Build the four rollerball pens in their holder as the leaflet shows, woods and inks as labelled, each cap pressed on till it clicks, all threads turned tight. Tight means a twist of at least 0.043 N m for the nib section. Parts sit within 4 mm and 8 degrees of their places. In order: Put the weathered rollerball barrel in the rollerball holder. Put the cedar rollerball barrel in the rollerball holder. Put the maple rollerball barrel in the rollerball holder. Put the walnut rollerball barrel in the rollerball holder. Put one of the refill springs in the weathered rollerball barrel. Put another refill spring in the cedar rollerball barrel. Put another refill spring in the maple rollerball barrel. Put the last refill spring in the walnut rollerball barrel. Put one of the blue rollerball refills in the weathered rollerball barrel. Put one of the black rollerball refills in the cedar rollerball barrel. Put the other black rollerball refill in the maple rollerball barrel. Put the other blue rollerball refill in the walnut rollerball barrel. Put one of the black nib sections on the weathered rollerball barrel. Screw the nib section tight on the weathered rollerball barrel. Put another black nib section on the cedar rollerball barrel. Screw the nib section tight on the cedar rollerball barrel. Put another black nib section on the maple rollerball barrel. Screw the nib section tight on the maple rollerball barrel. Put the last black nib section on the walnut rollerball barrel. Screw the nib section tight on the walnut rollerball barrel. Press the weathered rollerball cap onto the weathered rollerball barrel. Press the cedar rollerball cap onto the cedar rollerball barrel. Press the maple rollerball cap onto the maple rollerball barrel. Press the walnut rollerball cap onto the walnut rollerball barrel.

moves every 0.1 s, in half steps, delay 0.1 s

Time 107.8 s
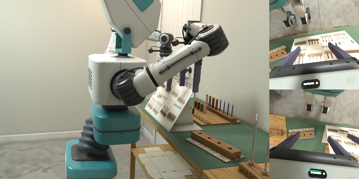C512 R562559544500600500475500597128e563503469 L543573608500600500476500597128e478497645

hold
E509500
E532499
E565499
E598498
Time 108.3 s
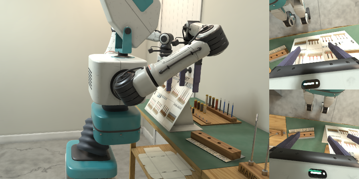C512 R562559544500600500475500597128e563503469 L543573608500600500476500597128e478497645

E622498
E633498
E630498
E612498
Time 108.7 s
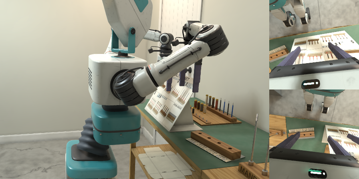C512 R562559544500600500475500597128e563503469 L543573608500600500476500597128e478497645

E582498
E547499
hold
hold
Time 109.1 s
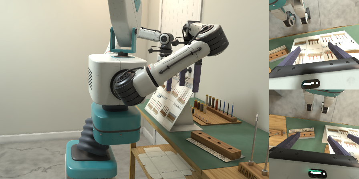C512 R562559544500600500475500597128e563503469 L542573608500600500476500597128e478497645

hold
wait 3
R500498500 L500498500
R500488500e500488500 L500488500e500488500
R500474500e500472500 L500474500e500472500
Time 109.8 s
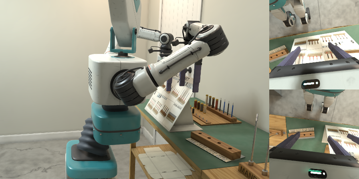C512 R562559544500600500476500597128e563503469 L542573608500600500476500597128e478496645

R500460500e500460500 L500460500e500460500
R500450500e498456501 L500450500e499456498
R500450500e498456501 L500450500e499458498
R500456500e500460500 L500456500e500460500
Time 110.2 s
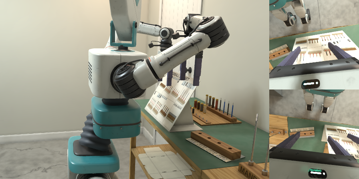C512 R562552544500600500476500597128e562495469 L543566608500600500476500597128e477489645

R500460500e500460500 L500460500e500460500
R500462500e500460500 L500460500e500460500
R498462501e500460500 L500462500e500460500
R498466501e502462499 L500468500e501462502
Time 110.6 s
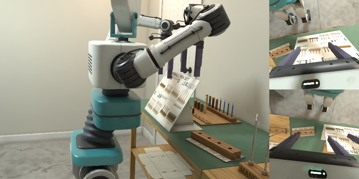C512 R562541544500600500475500597128e562486469 L543555608500600500476500597128e477480645

R500480500e504470499 L500480500e502468501
hold
L500500500
hold
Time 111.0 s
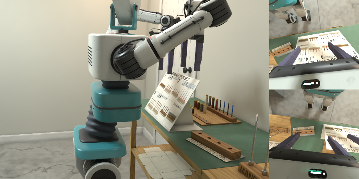C512 R562536544500600500475500597128e563480469 L543550608500600500475500597128e478473645

hold
hold
R503498474 L482496518500498500460
R507498444 L463492538500494500460
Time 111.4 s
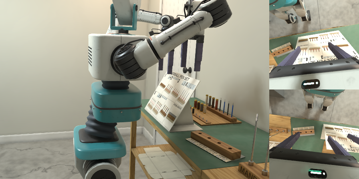C512 R562537544500600500475500597128e563480469 L542550608500600500476500597128e478474645

R510498418 L444488553500490500460
R512500401 L433486565500490500500
R512500397e485518402 L431484571501490502500
R512500395e477518405 L429486572503488503500
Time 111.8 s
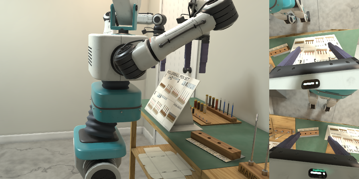C512 R564536530500600500475500597128e563483453 L533548617501600499470501596128e463484653

R512500395e475524410 L427486573503488503460
R512500403e473528420 L430486568502490501460
R509498437e480518450 L450490550503492503460e481574514
R504498472 L469496531503494503466e476512496
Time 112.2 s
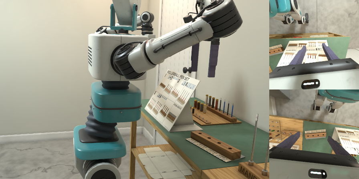C512 R567537505500600501475499597128e557489432 L516544634502600499462502593064e452509660

R502500485 L477496523e470486490
R501500487 L477496521501498502500e467482486
R501500487 L477496521501496502500
R503500487 L479496521
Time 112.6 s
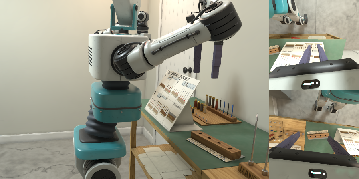C512 R568537500500600500475500597128e555490428 L511543640501600499459501591030e446510659

R503500489 L479498521501498502500e464480483
R502500493 L464494535501494502500e438456464
L443488556500490500500e414436437
R498500499 L432486567500490500500e414432424
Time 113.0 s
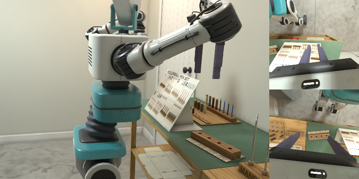C512 R568537497500600500475500597128e555491427 L505542646500600500456500590030e436504654

L432486567502490499500e433436423
L445488555502490499500e457448437
L461490540e477470461
L477494523502498501500
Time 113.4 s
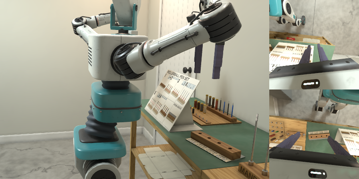C512 R568537497500600500476500597128e554491426 L491540660501600499449501586030e421491638

L492498508502498501500
hold
hold
hold
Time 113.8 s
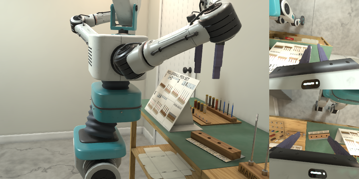C512 R568537497500600500476500597128e554491427 L488539663500600500448500586030e420490636

L499500504
L500496515504500501500
L500492531509500502500
L502486551515498502500
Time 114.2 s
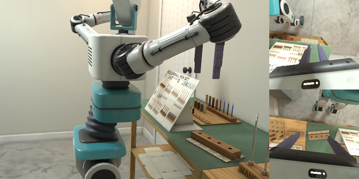C512 R568537497500600500476500597128e554491427 L488539663500600501448499585030e420489636

L502480572521496502500e515500515
L498474590526496503500e518504518
L494466604531494506500e522500519
L487458616536492509500e524500520
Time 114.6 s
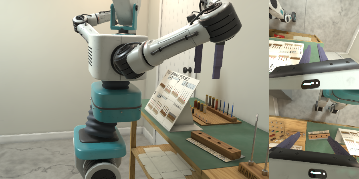C512 R568536497500600500475500597128e554491426 L488535676498599513447488584030e423489639

L481450624538490510500e526500520
R500500500 L469442627539488512500e529502521
L459436628540486516500e532506524
L446436625538482518500e532508524
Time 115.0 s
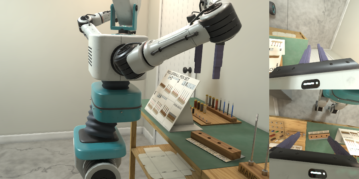C512 R568537497500600500476500597128e554491426 L483523706488591541443461572030e430489644

L433436617537478521500e532510524
L422436605534474524500e531512522
L409440590530472527500e531516522
L400446574527470530500e529520521
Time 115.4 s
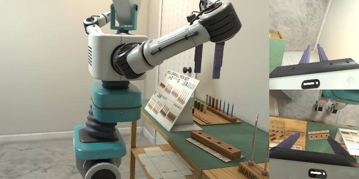C512 R568536497500600500475500597128e554491426 L469510731467575558441436549030e438491650

L398454558521468531500e526522518
L395460540517468531500e524522520
L397466525513468532500e522524519
L401474511509468531500e521524517
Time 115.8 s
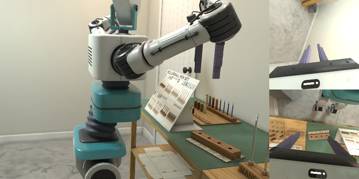C512 R568536497500600500475500597128e554491426 L447500744439556557448418525030e444495654

L410480498504468530500e518522514
L421482491500470529500e517520510
L432486486499474525500e513518511
L446490484500478521500e508518508
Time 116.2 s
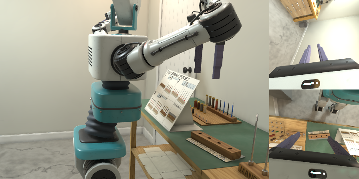C512 R568536497500600500475500597128e554491427 L427495744417539541463408513030e448500657

L459492487499484517500e506514507
L470494490497488511500e507510504
L483496492498492507500
L493498496
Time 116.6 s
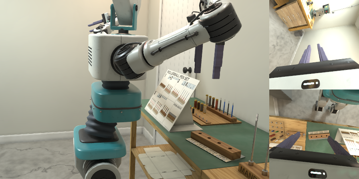C512 R568536497500600500476500597128e554491426 L417493741409529529473404510030e450503659

hold
hold
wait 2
L500502500
L499504502502500499500
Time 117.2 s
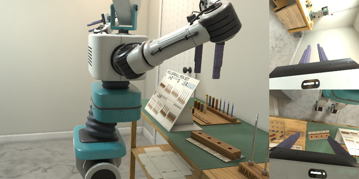C512 R568536497500600500476500597128e554491427 L416493741408527527474404510030e450503659

L499504504501502498500
L497504505503502495500
L495504504505502495500e497518503
L495506505505504495500
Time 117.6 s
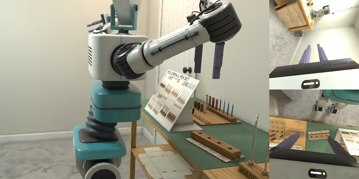C512 R568536497500600500475500597128e554491427 L415494742409529529472404508030e449504659

L498508507505504495500
L495506505507502494500e499524502
L495506505508502492500
L496506507510504491500e504530507
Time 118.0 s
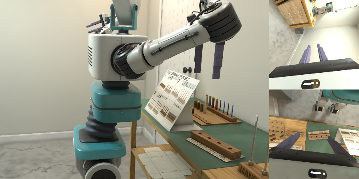C512 R568536497500600500475500597128e554491427 L414496743411533533467406505030e449509660

L495504505512504490500
L496506501513502488500
L496504499513500488500
L495502497513500486500
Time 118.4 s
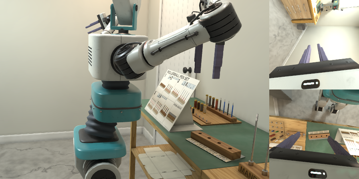C512 R568536497500600500475500597128e554491426 L413497744415537538459409497030e450516661

L492500492515498485500
L489500489514496484500
L487500485514494484500e528518504
L483498478516492483500e538520508
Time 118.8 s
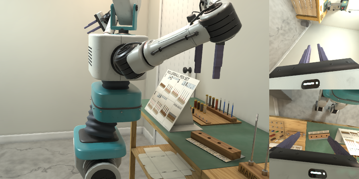C512 R568536497500600500476500597128e554491426 L411497742419543541448415487030e454520662

L482504474515492479500e546514508
Re500502500 L479506469512488478500e545502504
L477510463511486478500e544494502
L478514458508486477500e546488500
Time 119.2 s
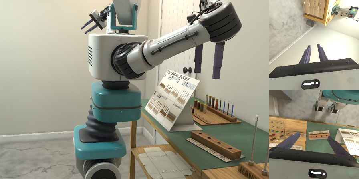C512 R568537497500600500476500597128e555491426 L407498736425552540436427474030e463523663

L477518455506486476500e547484497
L475524449505484474500e545472498
L477530446503484474500e545468496
L482536445499484473500e540462493
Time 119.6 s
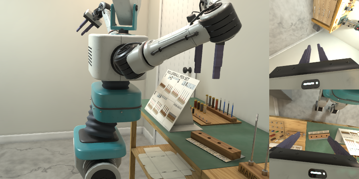C512 R568536497500600500476500597128e555491427 L402502725432564536427443464030e473519663

L486540442496486472500e537456490
L488542441494488471500e528448488
L491546440492488471500e523444485
L498548440490490472500e520442482
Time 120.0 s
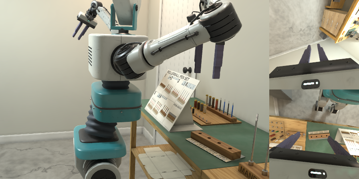C512 R568536497500600500475500597128e555491427 L399510714443577529420457458030e481509661

L505546443488492472500e513442480
L507544444486496473500e505444480
L510544445487498475500e500444479
L512544447487498475500e497444476
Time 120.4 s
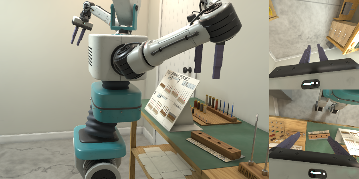C512 R568536497500600500475500597128e554491427 L399520701460590519414471457030e484496657

L515540450487500477500e493446475
L516534454488502479500e489452476
L517532458488504479500e485456477
L518530460488506480500e483458478
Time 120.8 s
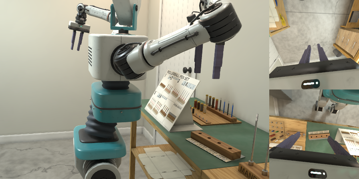C512 R568537497500600500476500597128e555491427 L402529690477597511410483459030e483484652

L517524464491506482500e483464478
L516520468492506486500e484468480
L513518471492506488500e484472482
L510516476493504490500e483478484
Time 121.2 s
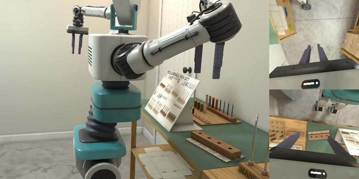C512 R568536497500600500476500597128e555491427 L406535681492600504406494465030e479476647

L509512481495504491500e485482485
L508508485496504493500e489486489
L505506488496504495500e492490494
L502504493e495494497
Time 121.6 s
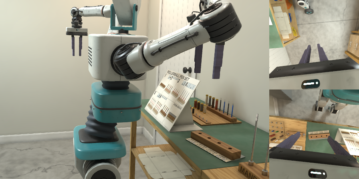C512 R568536497500600500476500597128e554491427 L408538677498600501405499468030e476471643

L501502498499500498500
hold
hold
hold
B500500493
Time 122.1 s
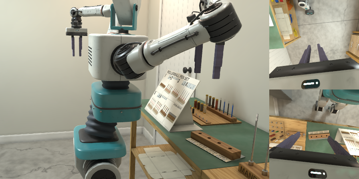C512 R568536497500600500475500597128e554491427 L408538677500600500405500469030e475471643

B500500477
L502500499 B500500460
R501500497 L504498501 B500500448
B500500443
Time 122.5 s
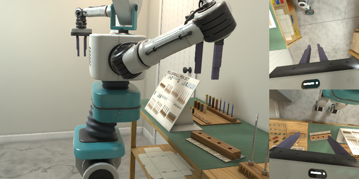C512 R566536491500600500482500598128e548491421 L418539680500600500403500475030e483471642

B500500448
B500500461
B500500479
L497502499
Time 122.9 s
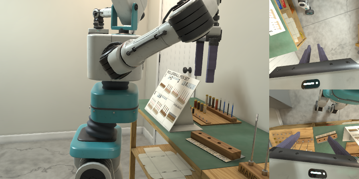C512 R560536477500600500497500600128e531491411 L443538687500600500400500490030e502471639

R499500503 B500500499
B500500498
L500500500 B500500495
B500500493
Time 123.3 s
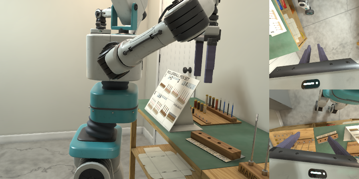C512 R559536476500600500499500600128e529491410 L445538687500600500400500492030e503471639

B500500491
B500500490
B500500489
B500500488
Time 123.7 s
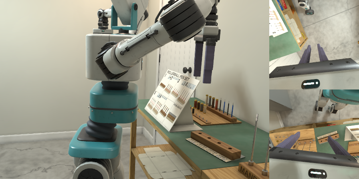C512 R558536474500600500501500600128e527491408 L449538687500600500400500494030e506471638

B500500487
B500500486
B500500485
B500500484
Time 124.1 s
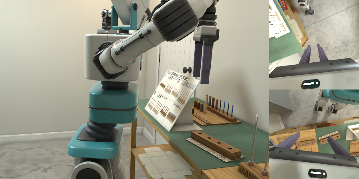C512 R556536470500600500505500600128e522491406 L455538688500600500400500498030e510471636

B500500483
B500500483
B500500483
B500500483
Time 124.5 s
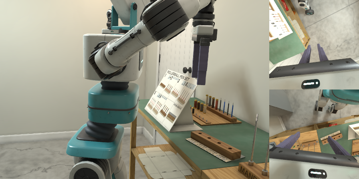C512 R553536466500600500510500599128e516491404 L464538689500600500400500503030e516471634

B500500483
B500500483
B500500483
B500500484
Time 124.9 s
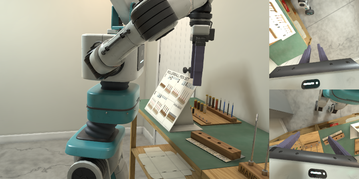C512 R549536461500600500516500599128e509491402 L473538689500600500400500508030e522471632

B500500485
B500500486
B500500487
B500500488
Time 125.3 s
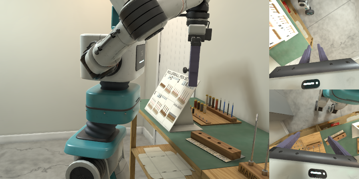C512 R547536458500600500520500598128e503491400 L480538689500600500401500513030e527471629

B500500489
B500500490
B500500492
B500500494
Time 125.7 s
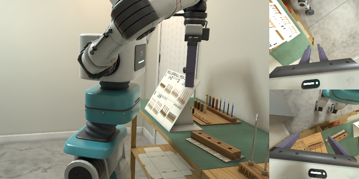C512 R544536455500600500523500597128e499491399 L486538688500600500401500516030e530471627

B500500496
B500500497
hold
hold
